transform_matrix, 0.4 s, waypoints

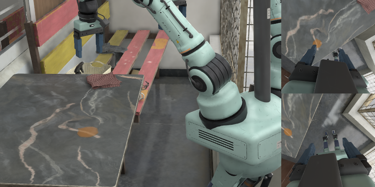R 363 -12 1101, 0 0 -100, 0 -100 0, 94. L 454 314 1040, 10 0 -100, -2 -100 0, 77. Camera -993 1151 1565, 74 -55 -39, -60 -80 -3
right matrix: 1.000 0.000 0.004 0.363 0.000 -1.000 0.002 -0.012 0.004 -0.002 -1.000 1.101; gripper: 0.094
left matrix: 0.995 -0.016 0.097 0.454 -0.016 -1.000 -0.004 0.314 0.097 0.002 -0.995 1.040; gripper: 0.077

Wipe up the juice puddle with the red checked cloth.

right matrix: 1.000 0.000 0.003 0.363 0.000 -1.000 0.000 -0.062 0.003 0.000 -1.000 1.101
left matrix: 0.952 -0.046 0.302 0.532 -0.040 -0.999 -0.026 0.240 0.303 0.013 -0.953 0.993; gripper: 0.071
